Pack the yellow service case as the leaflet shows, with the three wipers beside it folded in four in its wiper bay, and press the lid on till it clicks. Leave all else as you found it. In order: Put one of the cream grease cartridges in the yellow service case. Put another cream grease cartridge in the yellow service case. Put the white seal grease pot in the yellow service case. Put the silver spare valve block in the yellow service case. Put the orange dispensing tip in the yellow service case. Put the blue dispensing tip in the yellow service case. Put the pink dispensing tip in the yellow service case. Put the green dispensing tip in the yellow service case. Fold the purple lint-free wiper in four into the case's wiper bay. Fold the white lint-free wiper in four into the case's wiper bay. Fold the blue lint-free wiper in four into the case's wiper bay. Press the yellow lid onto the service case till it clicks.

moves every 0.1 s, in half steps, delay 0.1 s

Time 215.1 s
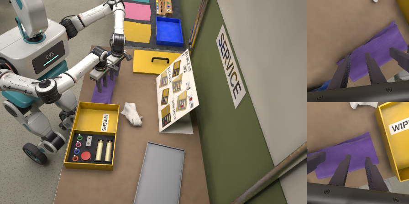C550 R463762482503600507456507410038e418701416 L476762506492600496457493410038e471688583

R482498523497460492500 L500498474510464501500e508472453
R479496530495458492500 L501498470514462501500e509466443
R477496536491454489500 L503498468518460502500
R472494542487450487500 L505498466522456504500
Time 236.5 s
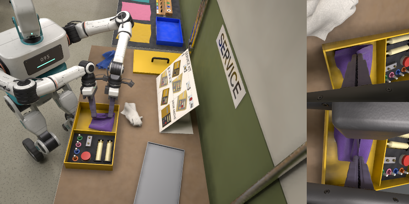C550 R458771441515589456496456410002e402697414 L479771442493589455507456411002e487689545

R503520512490502499500 L503520512492500499500
R499514506 L501514506494500499500
Le503512510
L502502502
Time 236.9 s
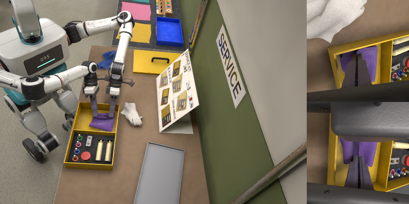C550 R459775443515586451495451413002e404699418 L479775444494586450506450413002e488692549

R500500502 L502500500500498500500
hold
hold
R500504500 L502502502
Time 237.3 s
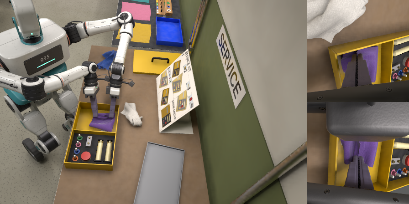C550 R459775443515586452495452413002e404699418 L480775444494586450507450413002e488693549

R500506500 L502504502
R500508500 L502506502
R500508500498500502512 L500506502500500500512
L500504502
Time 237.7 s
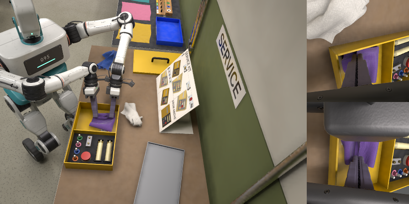C550 R459776443515586451495452413002e405700418 L480776444494586450507450414002e488693549

R500500500500500500500
hold
hold
hold
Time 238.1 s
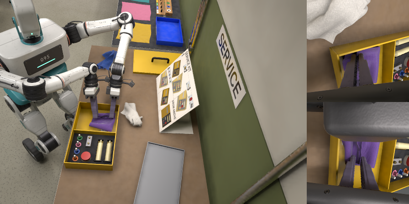C550 R459777443515586451495451413014e405700418 L480776445494586450507450414014e488693549

hold
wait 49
R500494504502500500500 L500494504502500500500
R499484508504500500500 L499486508506500501500
R501470514510498501500 L501470514510502501500
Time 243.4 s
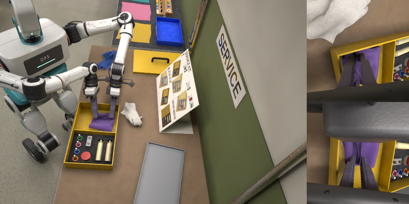C550 R459776443515586452495452413014e405700418 L480776445494587450507451413014e488693549

R500460518516498501500 L501460516516502499500
R499454516524496500500 L501454514522502500500
R499450512528496500500 L499450508528502500500
R499448508528496500500 L499448506530502501500
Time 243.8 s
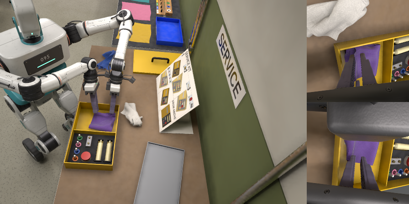C550 R459767447515592465497465406014e400696412 L480767448493593463506463407014e486686545

R499448508528496500500 L502446504530502503500
R499446506528496502500 L504446502528504502500
R500448502526496502500 L504446500526504500500
R498450500524496500500 L506448503524502500500
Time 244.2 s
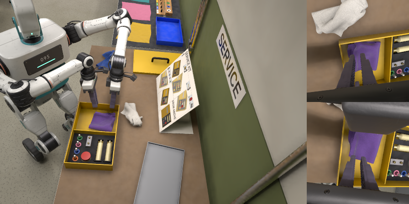C550 R459755449515598486501485401014e395695405 L480755449491598484504484401014e482680533

R498452500522496500500 L504452502522502500500
R500464500516498501500 L504466500516502499500
R500478500510500501500 L502478500510500501500
R500490502 L502490502506500501500
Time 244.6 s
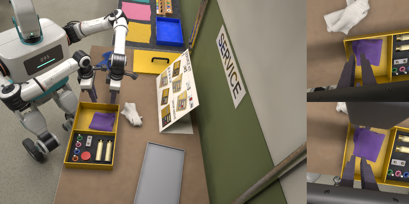C550 R458746449515599500503500400014e392694401 L481746449491600498503499400014e479677525

hold
hold
hold
L500500500
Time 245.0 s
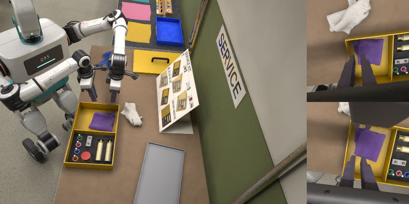C550 R458745449515599501503501400014e392694401 L481745449491600500503500400014e479677524

R500500500500500500503 L502500500500500500503
R500498498 L508500503498502498500
R502496496500504500510 L520502506498504496509
R503490492500508500500 L535502511499508492500
R503486490500510500507 L547504514499512488507e501496510
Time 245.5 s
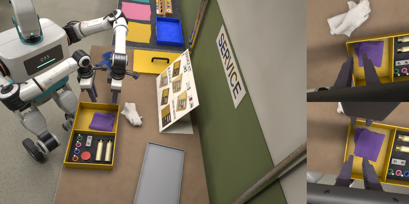C550 R459744448515599501501501400024e391694401 L484745450493600499500500400023e479677525

R503484486500512500500 L555504517499516486500
R503484486500514500507 L557502519499516486507
R503484488500512500500 L557502519499514486500
R505486490500512500500 L553502517499514486503
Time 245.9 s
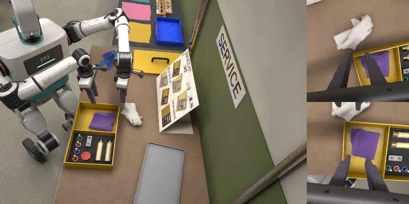C550 R459740445515599499491501400038e391692401 L497746455504600499488499401037e480677529

R503490490500510500500 L539502511499512490500
R501494494 L526502506501508494500
R500496496 L512502503500502496500
R500498498500500500503 L502500500500500498500
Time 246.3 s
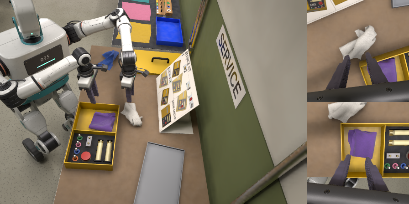C550 R460739444515599499486501401038e391691402 L504746456510600498482500402040e481678531

hold
L500500500
hold
hold
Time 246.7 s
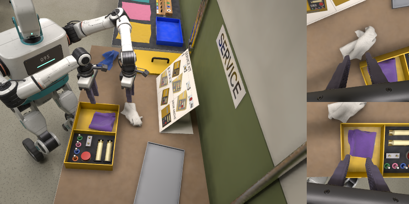C550 R460739444515599499486501401041e391691402 L504746456510599498482500402040e481678531

hold
L498504502500496502500
L496508502500490502500
L494514503500482504500
L490520505499474508500
L490524505497470510500
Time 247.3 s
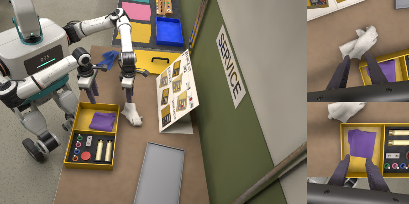C550 R460739444515599499486501401041e391691402 L502748457508600499492499400040e481679531

L490524505497468508500
L490522505499468508500
L490522505499468510500
L490524505499468510500
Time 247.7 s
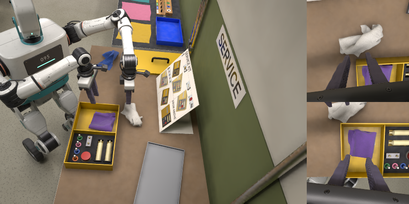C550 R460739444515599499486501401041e391691402 L500753458501600499516498401040e483680532

L488526505499468508500
L490524503497468508500e501502506
L490524503497470510500
L490530503497472508500
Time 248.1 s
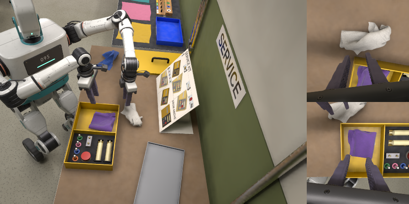C550 R460739444515599499486501401041e391691402 L498759459495600497540499408040e483682534

L492542501499474506500
L492550499500478504500e514528503
L494554497498482502500e518536506
L496544498498488502500
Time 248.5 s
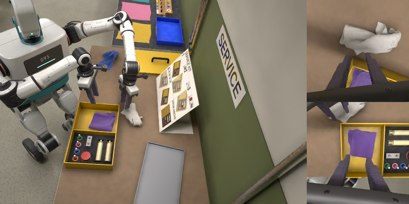C550 R460739444515599499486501401041e391691402 L496768459492600495556500417040e486687535

L498528498500494502500
L500512498500496500500
L500504500
hold
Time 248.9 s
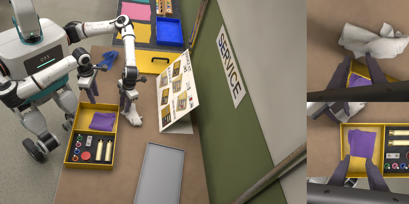C550 R460739444515599499486501401041e391691402 L496774459491599494560500420040e487689534

hold
L500502500
L498506500500500500497
L498514500
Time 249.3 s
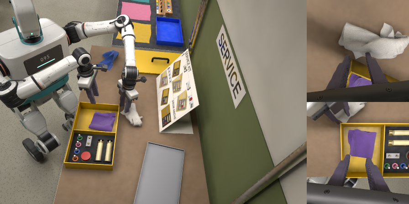C550 R460739444515599499486501401041e391691402 L495774459491599494560500420040e487689534

L498520498500502500496
L498520498
L496518498500500500500
L496514500
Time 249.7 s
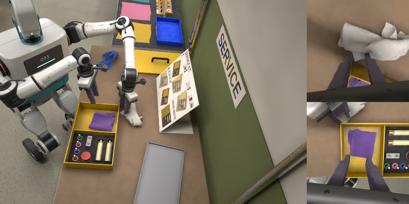C550 R460739444515599499486501401041e391691402 L495778458491599494560500420036e487691534

L498510500
hold
hold
hold
L502504498
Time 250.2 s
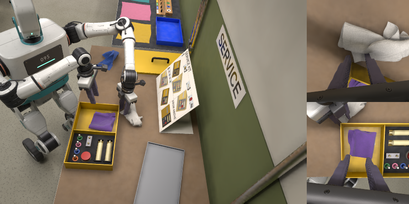C550 R460739444515599499486501401041e391691402 L495780458491599494560500420036e487691533

L503510494
L503512494
L502510496
L502506500
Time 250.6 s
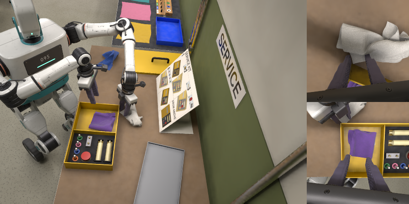C550 R460739444515599499486501401041e391691402 L495782457491599494560500420036e488692532

hold
L500504500
L500506500
L500506502500500500490
L500506502500500500490
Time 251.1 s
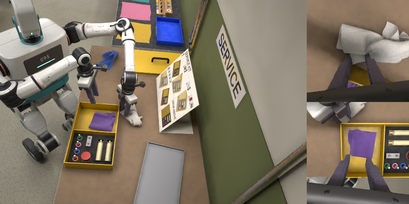C550 R460739444515599499486501401041e391691402 L495782457492599493560500420036e488692532

L500506500500500502490
hold
L500508502
L498508504502500500490
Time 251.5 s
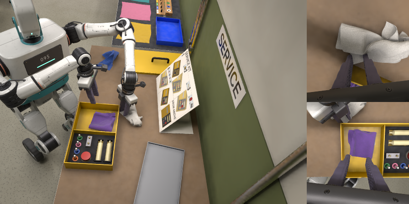C550 R460739444515599499486501401041e391691402 L495782457492599493560499420026e488692533

L498506504502500500490
L498506502502500502490
L498506502502500502500
L498508504502500500492
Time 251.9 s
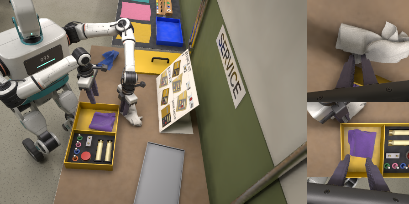C550 R460739444515599499486501401041e391691402 L495782457492599493560499420017e488692532

L498508504502500500492
L498506504502500502492
L498508504502500502495
hold
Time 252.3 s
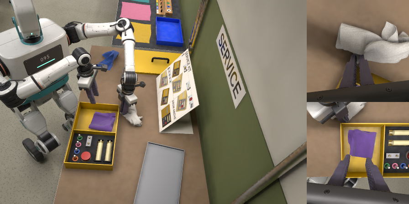C550 R460739444515599499486501401041e391691402 L495782457492599493560499420008e488692532

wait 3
L498506504
hold
L498508504502500502490
hold
hold
R502500500500504502500 L500498504
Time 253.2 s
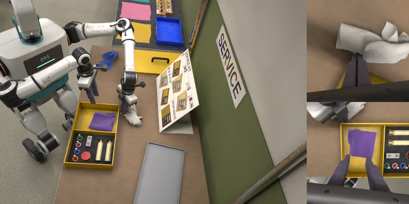C550 R460739444515599499486501401041e391691402 L495782457492599493560499420002e488692532

R500498500500508504500 L501488506
R500496500502512504500 L506466505
R498494498504518504500 L508446505
R498494496503520506500 L509438507
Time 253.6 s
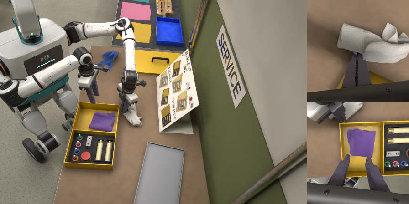C550 R460738444513599499479501402041e392690403 L496777458491599494560500420002e487690534

R498494496503520506500 L509438509502502500500
R500494498503520506500 L511438513502506500500
R498494498503522506500 L509438515500510500500
R498494498503522508500 L509438517500510502500
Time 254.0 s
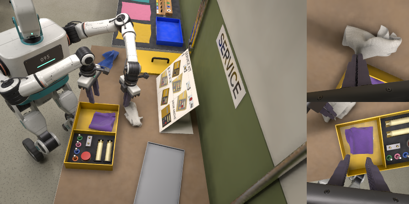C550 R459737443508600500464503407041e393689405 L498763460491599495557501418002e486686537

R498494498503520508500 L511438517500510500500
R498494498503520506500 L511440517500512500500
R498494498501522506500 L509438517500512500500
R500494498501522506500e499482512 L507438517502512500500
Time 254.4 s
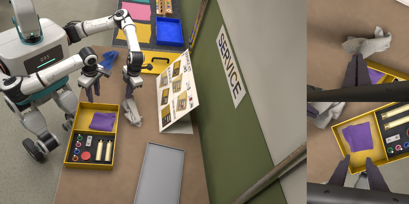C550 R459736442503600502451503413041e394689407 L500751464491599495551500414002e485683539

R500492498503520506500e495476512 L506440521502514500500
R498492498503520506500e499484510 L500442524500516502500
R498494498503522506500e503494508 L495444530500520502500
R500494498503522506500 L491446533500522502500
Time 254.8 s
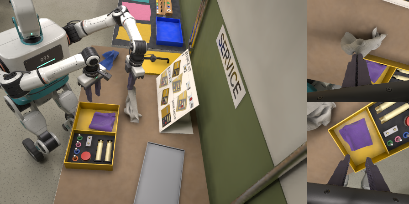C550 R459734442497600504436501423041e394685410 L501736469489599496540501408002e482679542

R500492498503520506500 L489446533500522502500
R498494500505520506500 L489444533500524502500
R496494502505520506500 L491446533500524502500e487482513
R496494502508520505500 L491446533500522502500
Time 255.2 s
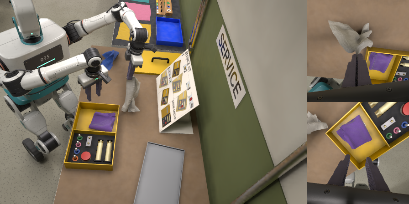C550 R459732442494600507426500433041e395685411 L499726475488599497526501403002e481677545

R496494504508520505500 L489446533500522502500
R496494502510520505500 L489446533500524502500
R498494504510520505500 L487450535502526502500e485478509
R498494504510520505500 L481456536502526502500e481474516
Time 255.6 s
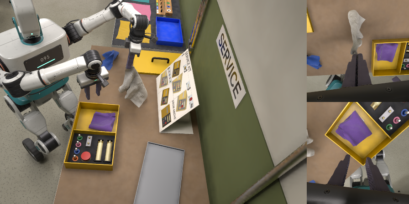C550 R458731442492598516415501447041e395686410 L497713484486599499506500400002e478672549

R496492504510520505500 L472462540502530502500e482478521
R496492502510520505500 L470466542500532502500e476476526
R498494502508520505500 L470468542500532504500e464464527
R496494504508520505500 L468468541502532504500e454456524
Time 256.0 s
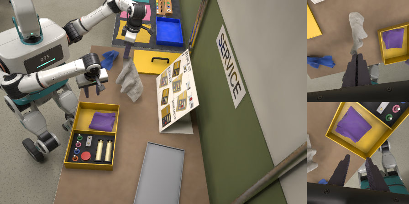C550 R457730443491597523409501458041e394686408 L492705491485599502486500401002e474668553

R496492504510520505500 L468468541502532502500e450454522
R498494502510518505500 L470468540502530502500e446456519
R498494504508518505500 L473470538500528502500e446460515
R498496504506514503500 L479478528500522502500e457470510
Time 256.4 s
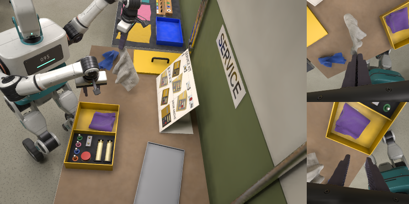C550 R456728444491595531403500474041e392687406 L485698501484598507461500408002e461656559

R500498502504508500500 L486486517500514500500e470480503
R500500498502504500500 L495494508502506500500e486490499
R500500500 Le496498498
hold
